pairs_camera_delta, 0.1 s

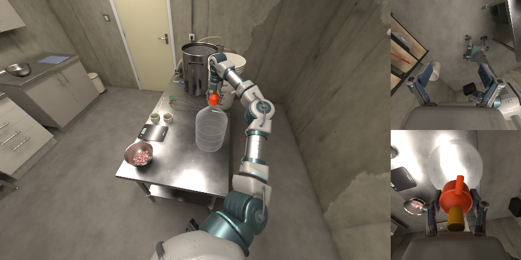R 110 -179 827, 1 67 74, 92 29 -27, 60. L -622 242 218, 0 67 75, 74 -50 45, 96. Base. Head -43 48. Camera 908, 0 -67 -75

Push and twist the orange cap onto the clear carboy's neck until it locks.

R: position x=-1 y=+3 z=+4 rotation rx=-0.1 ry=+4.0 rz=+4.5 grip=-7 | L: position x=+0 y=+0 z=+1
